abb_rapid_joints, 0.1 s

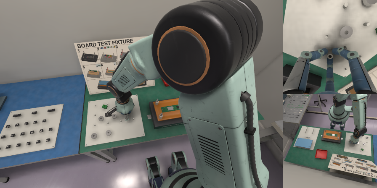R joints -31 23 115 -10 33 38, 348 228 23, -1 0 -100, 100 3 -1, 15, tips 0 -15 146, 14 7 146, -13 8 146. Torso joints 165. Base. Head -10 56. Camera 50 198 643, 55 -10 -83, -17 -98 0
MoveAbsJ [-31.4,23.0,115.1,-10.4,33.2,37.9], vmax, fine, tool0;
g_MoveTo 14.8;
Set_thumb [0.0,-15.0,145.9];
Set_index [13.7,7.4,145.7];
Set_middle [-13.4,7.8,145.9];
Set_torso [164.8];
Set_base [0.0,0.0,0.0];
Set_head [-10.0,55.9];

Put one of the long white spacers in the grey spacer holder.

MoveAbsJ [-31.5,22.0,115.1,-10.2,34.3,36.9], vmax, fine, tool0;
g_MoveTo 33.7;
Set_thumb [0.0,-25.5,146.0];
Set_index [21.8,12.9,146.2];
Set_middle [-22.0,12.6,146.0];
